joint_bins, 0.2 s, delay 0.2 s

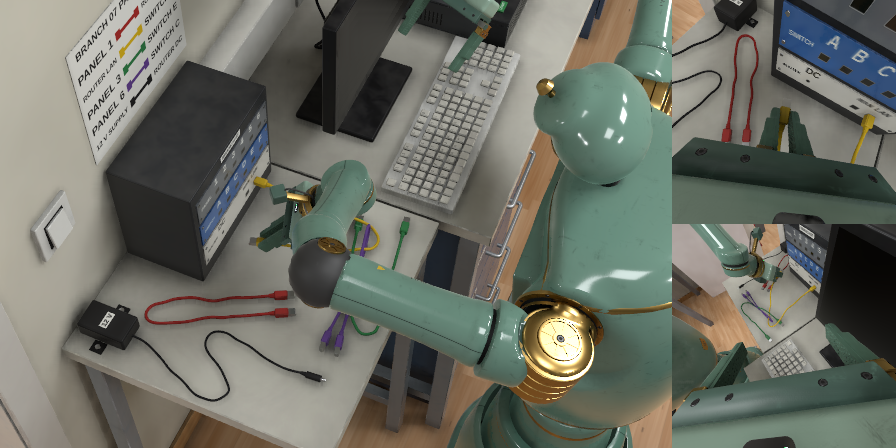R joints 6 103 13 120 -60 65 -60, 418 -277 307, 30 67 -67, 91 -41 0, 110. L joints 108 9 -121 96 -150 89 91, 570 67 93, 62 22 -75, 32 -95 -1, 13. Torso joints 326. Base. Camera 72 947 1526, 23 -54 -81, -92 -40 1

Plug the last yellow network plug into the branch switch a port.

128 128 128 128 128 128 128 255 129 138 133 125 135 106 106 1 128 128 128 128
